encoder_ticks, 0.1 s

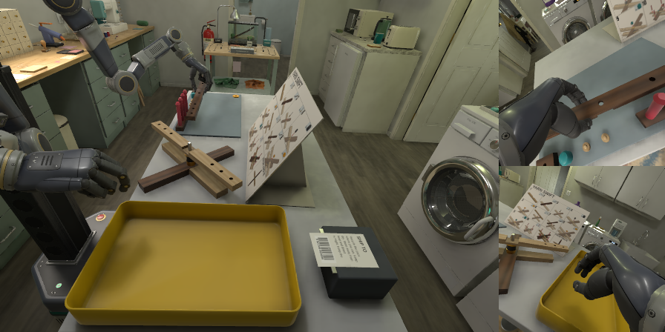R joints 18 11 45 108 58 -100 -50, 386 -353 953, 39 34 -86, 88 13 45, 12, tips 15 33 124, 24 60 126, 6 60 125, -10 40 66, -21 39 60. L joints 34 25 15 89 28 -95 -39, 440 413 885, 0 -21 -98, -100 2 -1, 28, tips 16 -26 124, 23 -68 125, 7 -68 125, -10 -42 57, -22 -41 51. Torso joints 601. Base. Camera 615 -716 1276, 6 81 -58, 100 -2 6
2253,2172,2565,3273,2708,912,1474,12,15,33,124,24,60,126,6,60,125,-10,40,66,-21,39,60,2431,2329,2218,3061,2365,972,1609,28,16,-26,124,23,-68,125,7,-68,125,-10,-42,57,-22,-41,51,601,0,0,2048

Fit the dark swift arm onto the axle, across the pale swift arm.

2253,2172,2565,3273,2708,912,1474,12,15,33,124,23,60,125,6,60,125,-10,40,67,-21,39,60,2433,2345,2217,3072,2364,946,1623,13,19,-59,111,21,-52,120,6,-52,118,-10,-43,56,-21,-41,51,602,0,0,2048
